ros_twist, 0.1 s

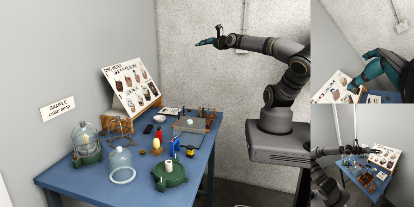R 426 -156 444, 98 -13 -17, -12 -99 4, 81, tips 13 -10 103, 18 89 104, 3 90 105. Base. Camera 288 1009 532, 31 -89 -33, -95 -31 -6

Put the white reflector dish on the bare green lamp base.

twist: {linear: {x: 0.000, y: 0.000, z: 0.000}, angular: {x: 0.00, y: 0.00, z: 0.00}}
gripper: {position: 0.081}
thumb: {thumb_x: 0.000, thumb_y: 0.000, thumb_z: 0.000}
index: {index_x: 0.000, index_y: 0.000, index_z: 0.000}
middle: {middle_x: 0.000, middle_y: 0.000, middle_z: 0.000}
cmd_vel: {linear: {x: 0.171, y: 0.222}, angular: {z: -0.17}}
